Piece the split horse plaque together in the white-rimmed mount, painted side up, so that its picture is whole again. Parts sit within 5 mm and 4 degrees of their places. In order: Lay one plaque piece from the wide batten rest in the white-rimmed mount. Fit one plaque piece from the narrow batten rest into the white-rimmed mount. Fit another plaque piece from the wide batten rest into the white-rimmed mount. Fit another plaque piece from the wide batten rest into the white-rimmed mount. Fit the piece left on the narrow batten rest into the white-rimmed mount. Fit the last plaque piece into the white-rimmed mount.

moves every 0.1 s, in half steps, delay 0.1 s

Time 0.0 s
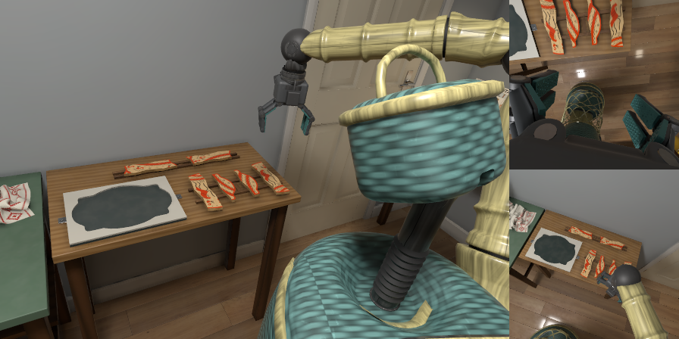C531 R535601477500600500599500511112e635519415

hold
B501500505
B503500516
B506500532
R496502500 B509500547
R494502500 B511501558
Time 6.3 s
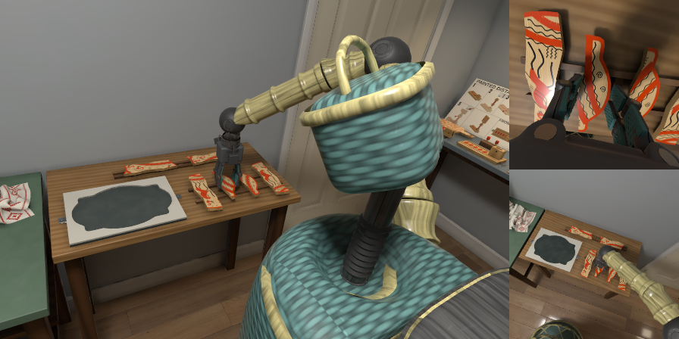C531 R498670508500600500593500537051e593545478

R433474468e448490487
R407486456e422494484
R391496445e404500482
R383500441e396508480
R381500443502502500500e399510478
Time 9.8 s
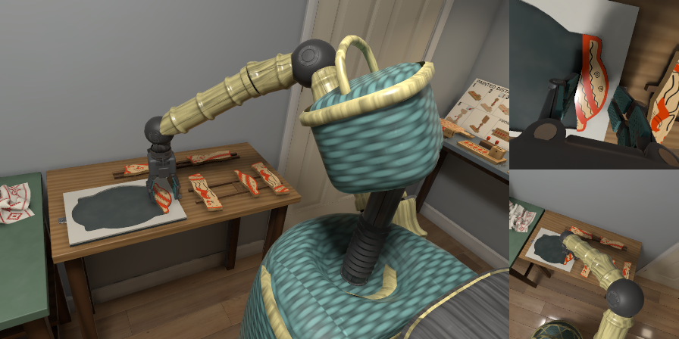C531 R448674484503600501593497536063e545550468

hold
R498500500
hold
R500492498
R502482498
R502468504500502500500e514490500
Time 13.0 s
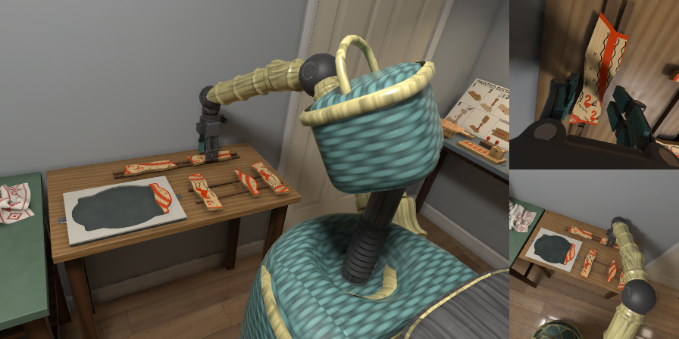C531 R476672555500600500549500413060e554560481

R498506500
hold
hold
R500500498500500500482
hold
hold
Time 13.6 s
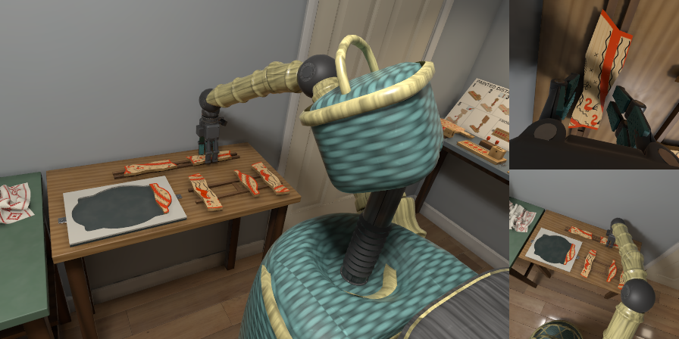C531 R476674555500600500549500413059e553561481

hold
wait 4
R500490500
R500478498
R496466492500496500500e512486496
R490460482500490500500
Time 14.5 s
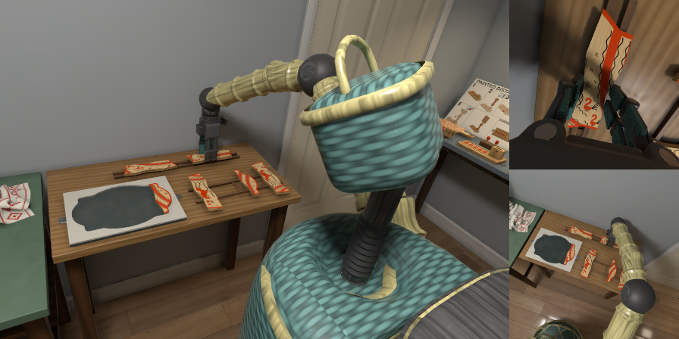C531 R476672555500600500549500413046e554560480

R481466460500476500500
R470476431500462500500
R456486405500448500500
R447494389500438500500e497476478
R443500381500432498500e494482480
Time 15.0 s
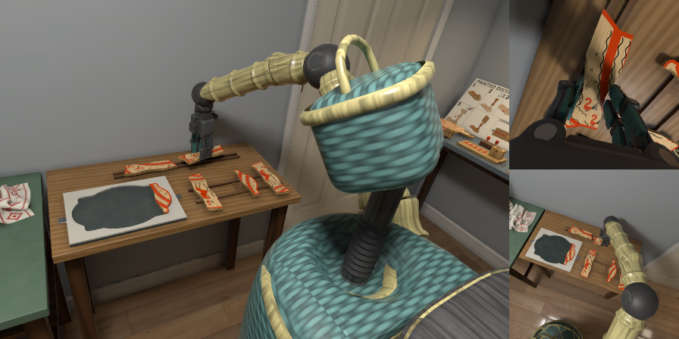C531 R469665540499600501572501431046e555553475

R443500379498430498500e490484482
R443498379498432500500e488486484
R443500379498432500500e486492486
R445502379498432500500e480498486
R445502379498432500500e476500487
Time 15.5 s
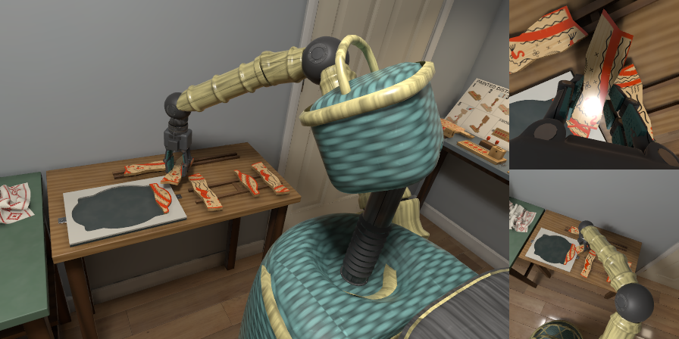C531 R453664507500600501599500489046e552548470

R447504385498436500500e474504489
R452510397500442502500e470510491
R462518421498456502500e474514495
R475520447498472500500e478514499
R487522474500484500500e486514504
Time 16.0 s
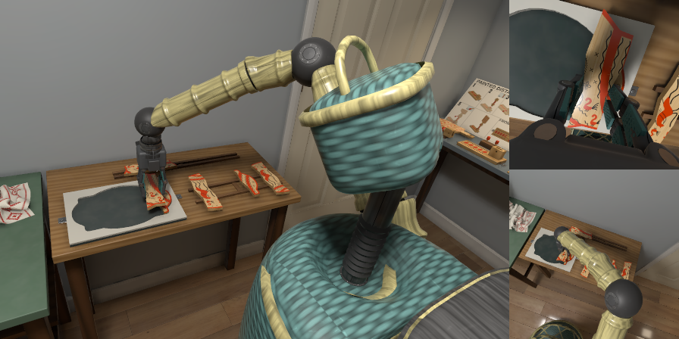C531 R439667478499600500590501544046e544549466

R496524492e492512504
R500518498e496508504
R500510500e498504502
R500504500e498502500
hold
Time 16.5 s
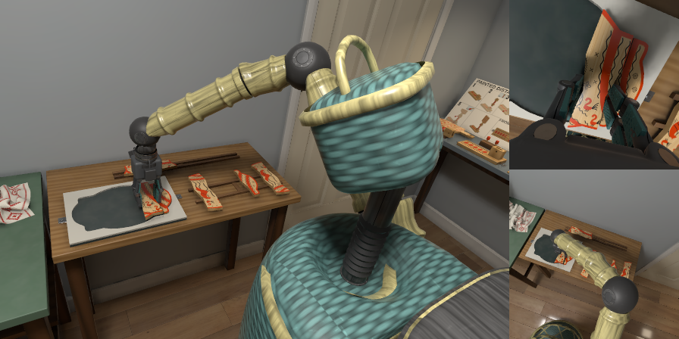C531 R438672475499600500586501550046e541552467

hold
hold
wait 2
R502500502
hold
hold
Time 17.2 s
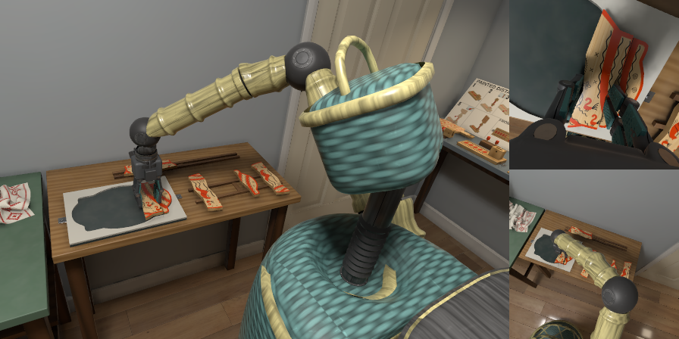C531 R438672475499600500587501550046e541552467

hold
R504500502
R506500504
R504502502502500496500
R500504498504500492500
R496504498506500488500
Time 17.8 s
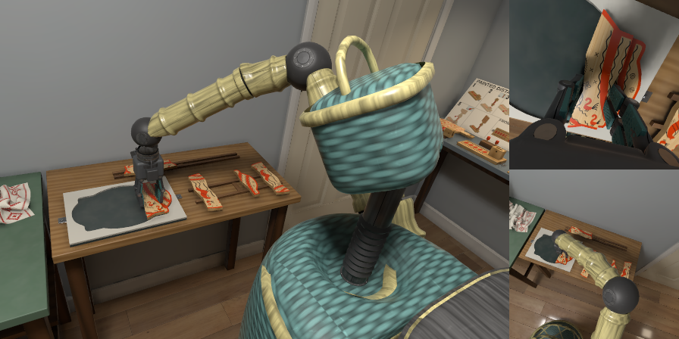C531 R439672476499600500587501550046e541552467

R496502498506500488510
R500502498504500494508
hold
hold
hold
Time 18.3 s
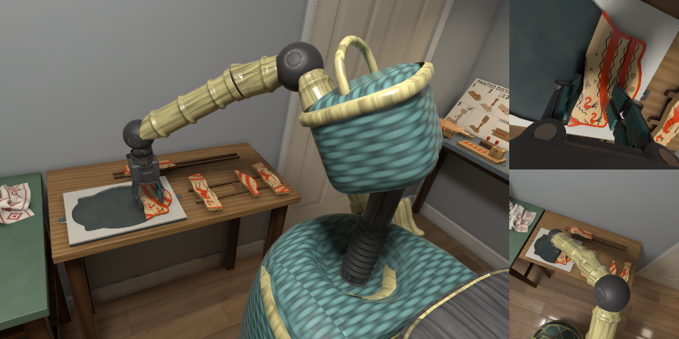C531 R438673475507600504586492550054e536552463

hold
hold
R500490500
R500480500
R506468502
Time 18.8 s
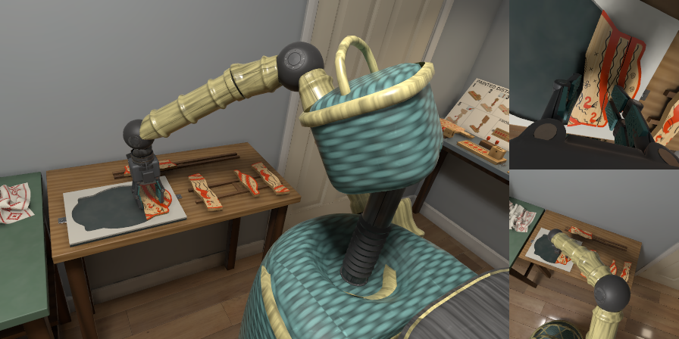C531 R438673475507600504586492550054e536552463

R516462506500500500503
R534466519498500502503
R553474531498498502503e561482525
R577488544498498504500e579486536
R591498552496498504504e591488538
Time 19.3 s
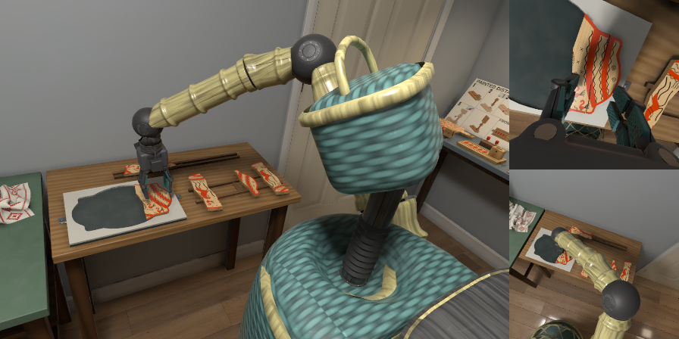C531 R444665478506600504586493550059e546546465

R597502554496498504500e595492538
R595506552496498504500e595496536
R589512548498498504500e585502532
R575514542498498502500e571506528
R551516529498498502500
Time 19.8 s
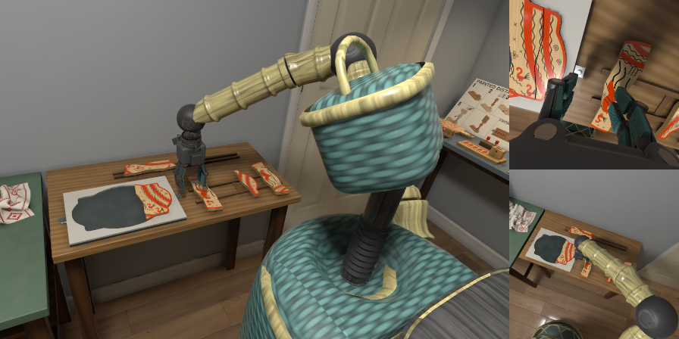C531 R471665493501600501585499552064e571545474

R530516517
R514512506
R504508502
hold
hold
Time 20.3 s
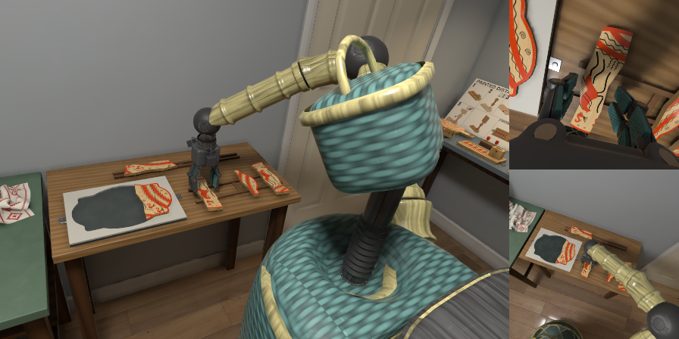C531 R479669498500600500585501553064e578546478

hold
R498510498
R496522498
R498522500
R500516500
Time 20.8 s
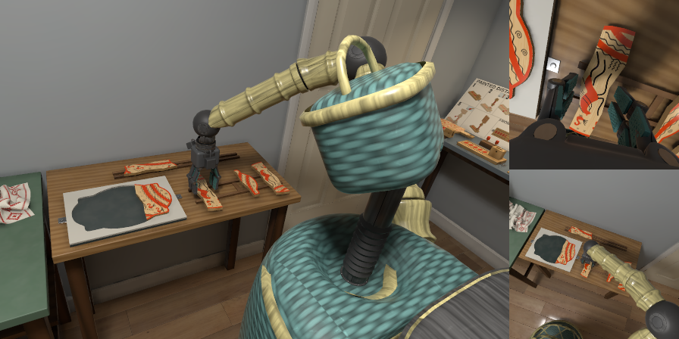C531 R479671498500600500585500553064e577547478

hold
hold
R498500500500498500483
hold
hold
